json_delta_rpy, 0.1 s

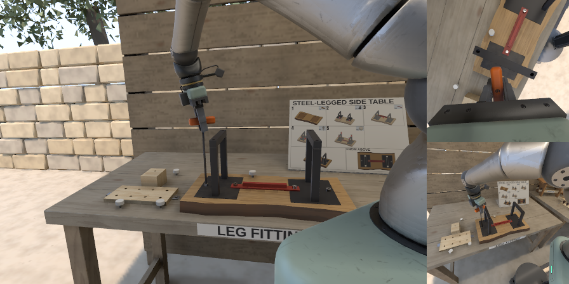R 637 34 223, -4 -19 -98, -97 22 0, 20. Camera -85 379 355, 86 -45 -22, -47 -88 -4

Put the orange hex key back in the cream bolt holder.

{"arm": {"position": {"x": -0.4, "y": -0.8, "z": 0.1}, "rotation": {"roll": -2.7, "pitch": 0.7, "yaw": -0.1}, "grip": 0.17}}
